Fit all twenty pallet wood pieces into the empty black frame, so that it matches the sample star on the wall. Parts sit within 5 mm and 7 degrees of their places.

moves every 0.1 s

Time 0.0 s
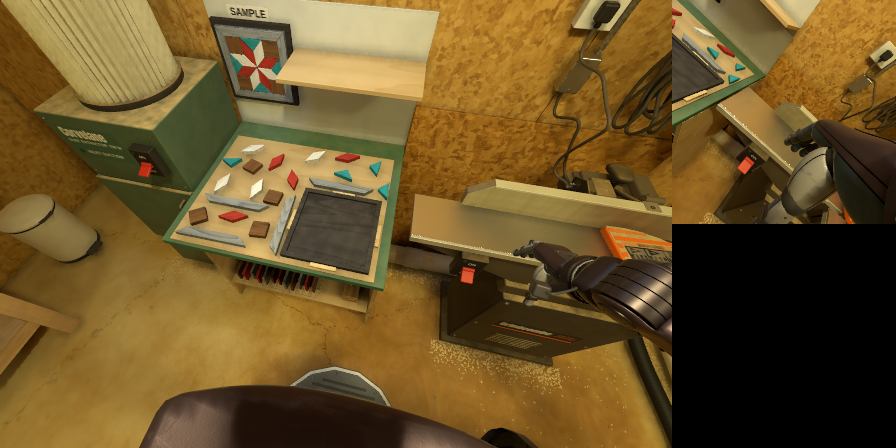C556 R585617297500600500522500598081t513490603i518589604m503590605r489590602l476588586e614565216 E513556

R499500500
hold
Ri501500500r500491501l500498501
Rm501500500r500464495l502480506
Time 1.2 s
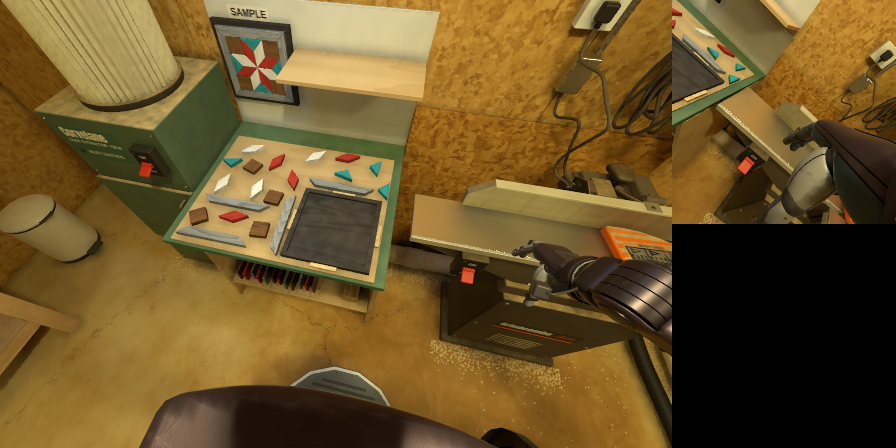C556 R585617297500600500522500598081t513489603i520589604m505590605r491534556l482532551e613565216 E513556

B511514507
B517521511
B522528514
B526535517
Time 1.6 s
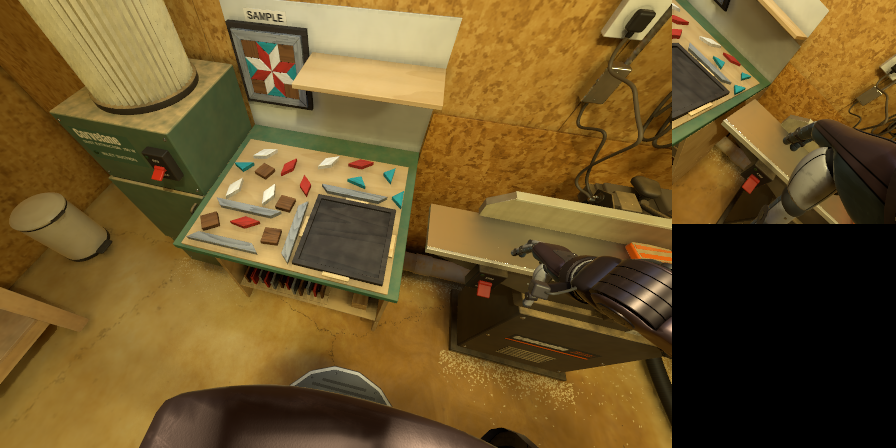C556 R584617297500600500522500598081t513489603i520589604m505590605r492534556l482532551e613565217 E513556

B530541520
B534547523
B538550525
B540554526
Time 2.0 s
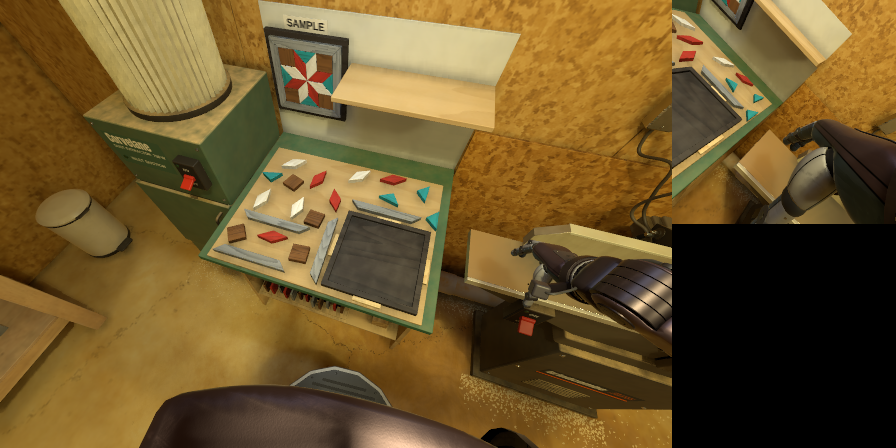C556 R584617297500600500522500598081t513489603i520589604m505590605r492534556l482532551e615565212 E513556

R499500502 B542557528
B543559529
B544559529
B543559528
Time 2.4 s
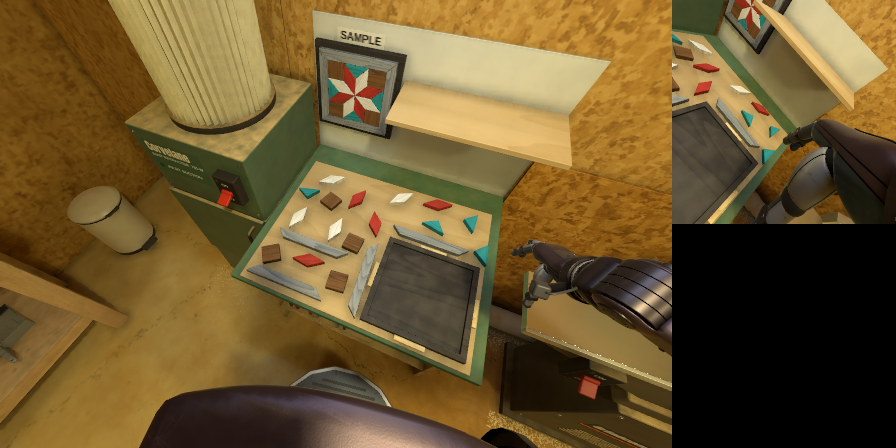C556 R585617297500600500522500598081t513489603i520589604m505590605r492534556l482532551e616565211 E513556

B543559529
B541556528
B540553526
B537549524
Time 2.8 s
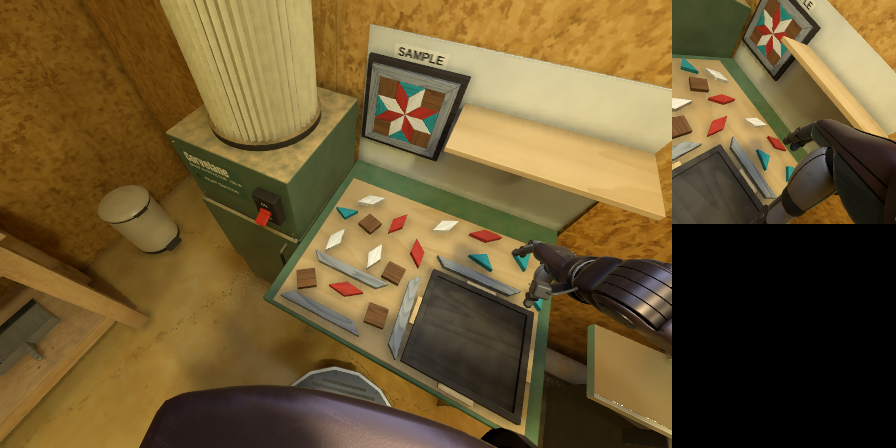C556 R585617297500600500522500598081t513489603i520589604m505590605r492534556l482532551e616565212 E513556

B533545522
B529539520
B525533516
B521527513
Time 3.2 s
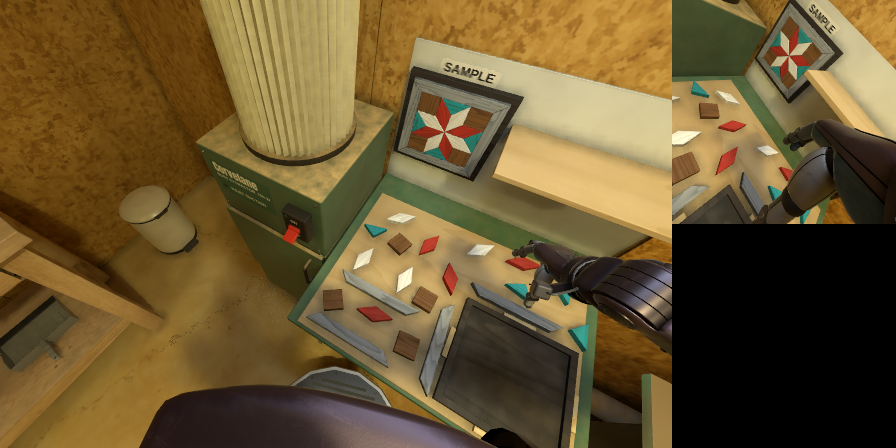C556 R585617297500600500522500598081t513489603i520589604m505590605r492534556l482532551e615565213 E513556

B515520510
B509512506
B504505503
hold
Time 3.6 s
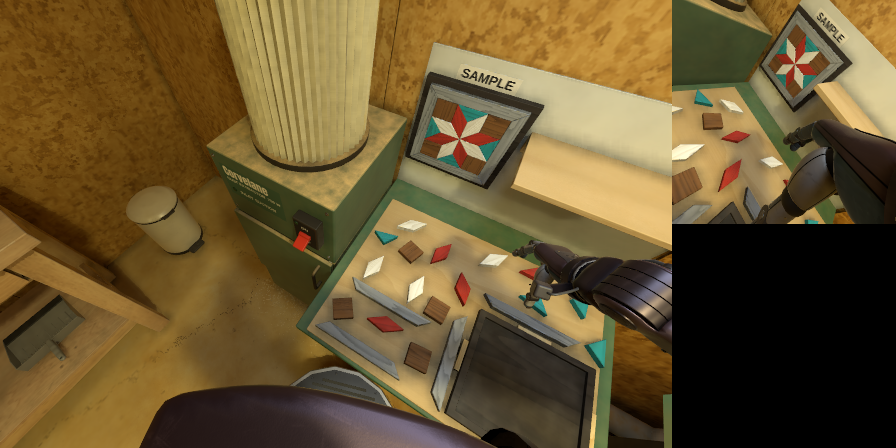C556 R585617297500600500522500598081t513489603i520589604m505590605r492534556l482532551e614564215 E513556

hold
hold
hold
hold
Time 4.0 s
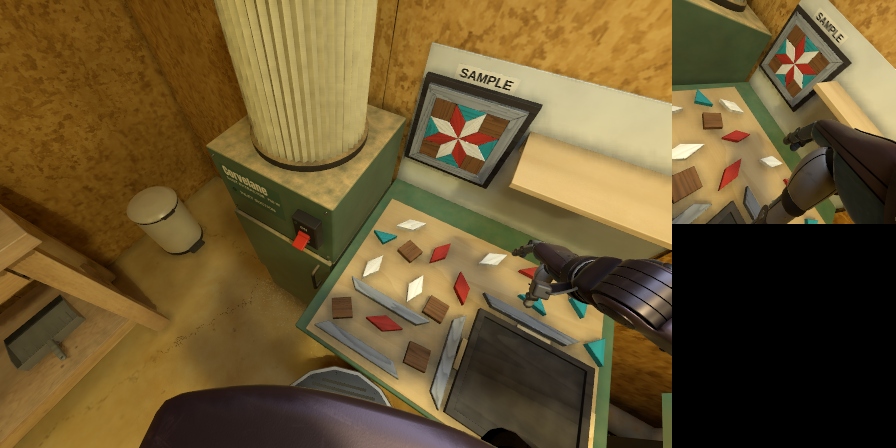C556 R585617297500600500522500598081t513489603i520589604m505590605r492534556l482532551e614565216 E513556

hold
hold
R497502503t500505501i500493501m500494500
R495506505t500512501i500485501m500488500
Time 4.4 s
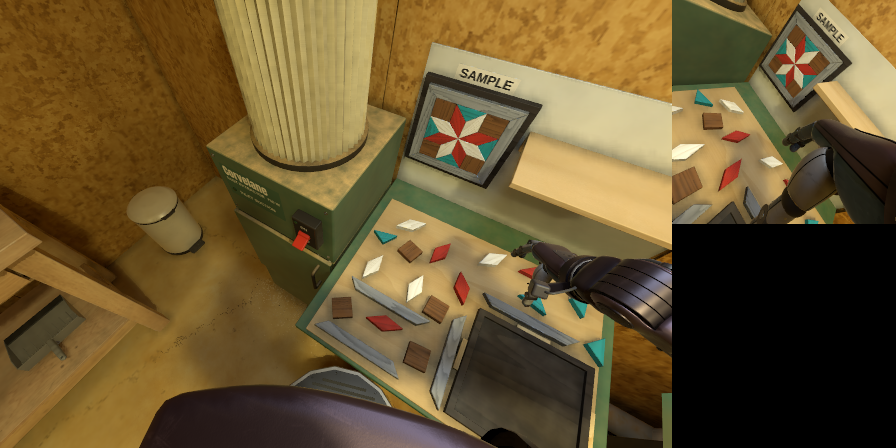C556 R584618298500600500522500598080t513493604i520584605m505586605r492534556l482532551e613566216 E513556

R502514504500502500500t500513501m500488500
R514524501500505499500t500512500i500489500m500488500
R527536499500507499500t500512500i500489500m500488500
R535545497500509500500t500512500i500490500m500488500
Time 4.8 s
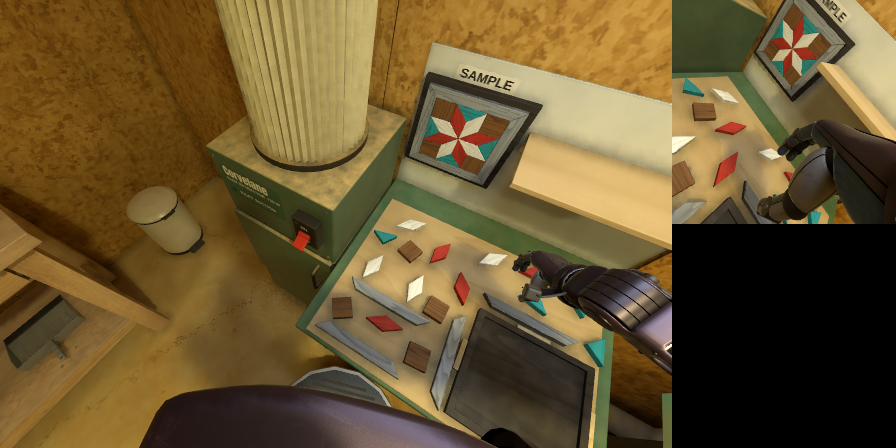C556 R591629298500600500528500596047t513509605i520567606m505569605r492534556l482532551e612570215 E513556

R539550497500510500500t500506500i500498500m500498500l500501499
R540551497500510500500t501520497i499491499m500491498r500500498l501501498
R540551497500510499500t500503499i500497499m500497499r500500499l501500500
R540551497501510499500t501518496i499488498m500488498r500500498l500500499
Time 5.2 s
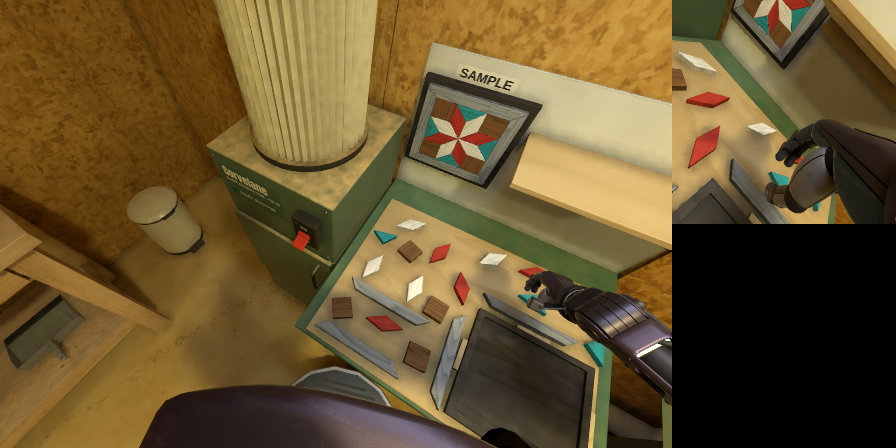C556 R605646297500600500539501592026t513522603i519560605m505562604r492534555l482533549e609578214 E513556

R539552497501510499500t499493501i501503500m500501501r500500501l500500501
R538551497500510499500
R532547498500508499500i501506501
R524541498500506499500
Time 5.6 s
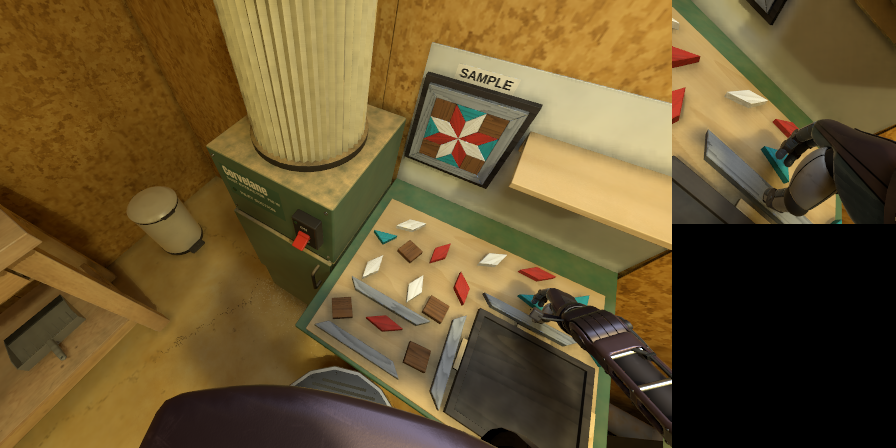C556 R621668295500600500551500586034t512516604i520563605m505563605r492534556l482533550e603590216 E513556

R515533499
R508526499500502500500
R503515500
hold
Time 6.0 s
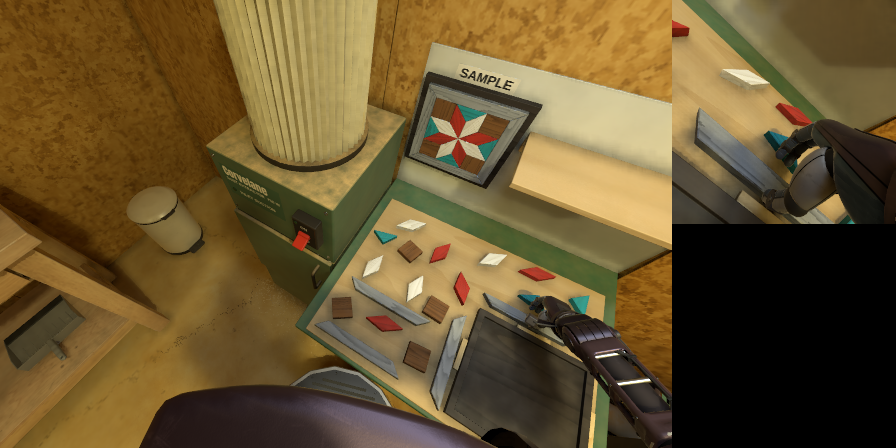C556 R624677295500600499553501585035t512516604i520563605m505563605r492534556l482533550e600596220 E513556

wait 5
R499499501
hold
hold
hold
E492500
E469501
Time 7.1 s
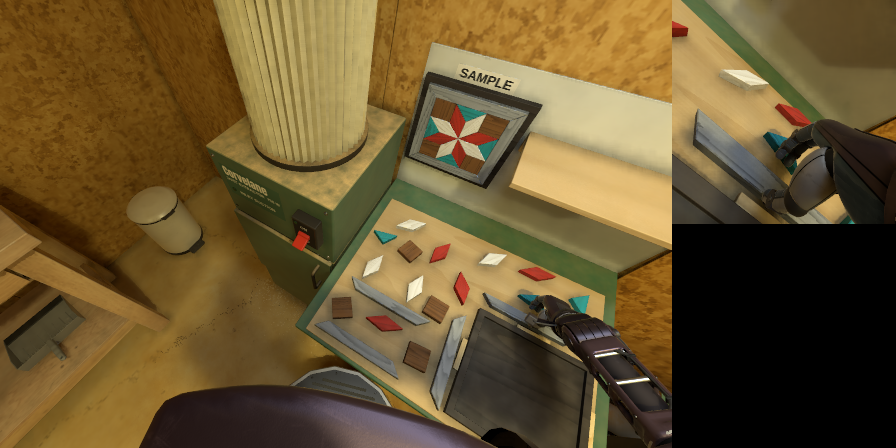C556 R624677296500600500553500585035t512516604i520563605m505563605r492534556l482533550e599597221 E512556

E435503
E401504
E378505
E372505
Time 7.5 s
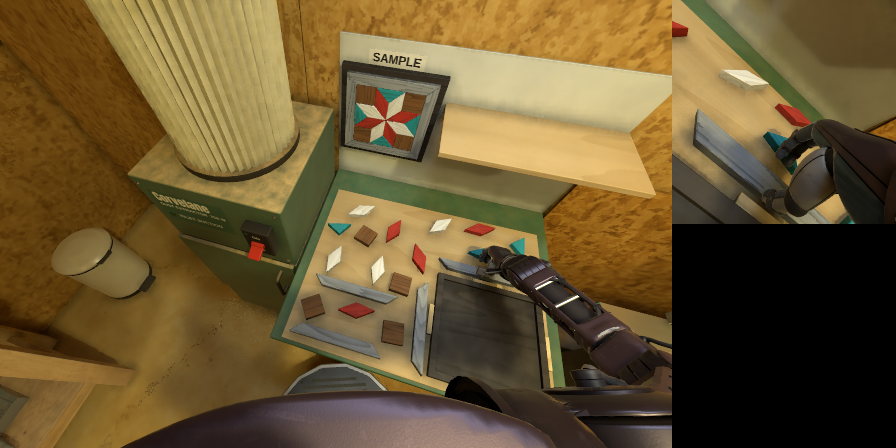C557 R595677333500600500522500597035t512516604i520563605m505563605r492534556l482533550e597596255 E493557

E385505
E413504
hold
hold
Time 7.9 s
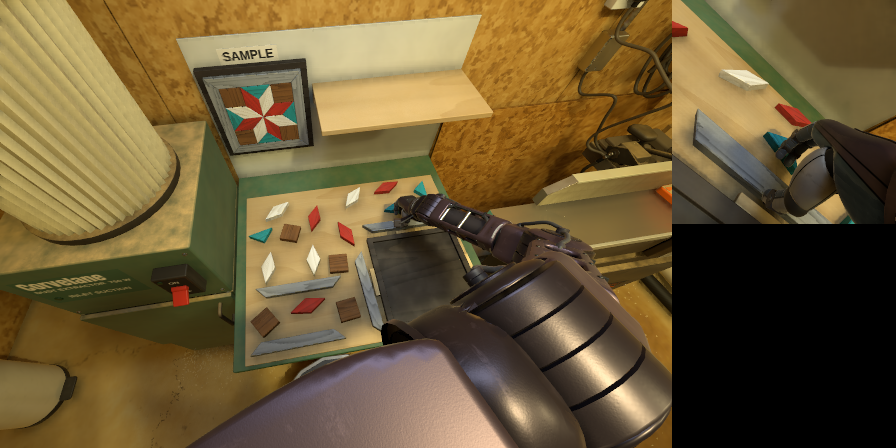C558 R548676363500600500483500599035t512516604i520563605m505563605r492534556l482533550e579596290 E471558

hold
hold
hold
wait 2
R501501499501501500500
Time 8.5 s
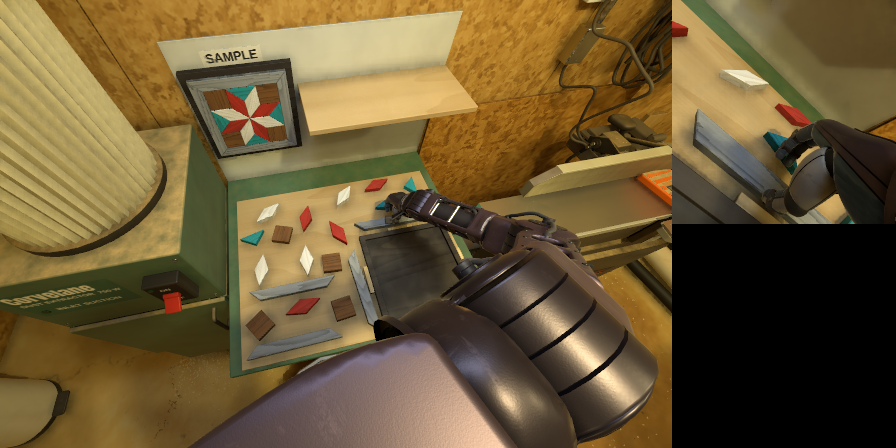C558 R542676365500600500479500598035t512516604i520563605m505563605r492534556l482533550e576596294 E468558

R502504498
R502506498
R500507499
R499509499
